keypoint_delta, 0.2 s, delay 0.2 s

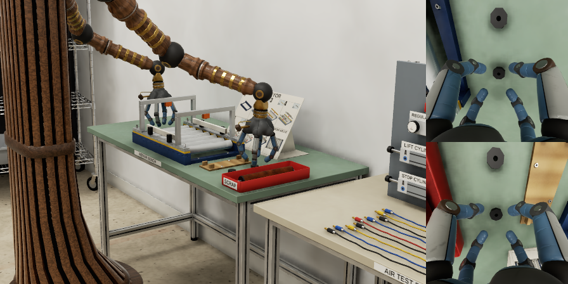R 183 715 2593, -7 99 10, 19 -9 98, 75, tips 0 -50 179, 44 0 178, 0 44 178, -44 0 178. L -268 714 3261, 7 99 -11, -98 9 19, 72, tips 0 47 178, 44 0 178, 0 -44 178, -44 0 178. Base. Camera 1568, 0 24 97, 100 0 0

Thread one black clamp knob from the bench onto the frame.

R500500499500499505498500496t500505500i502500501m500501501r499500501 L500500500510499498490501502t500500501i502500500m500498500r498500500 B500500500
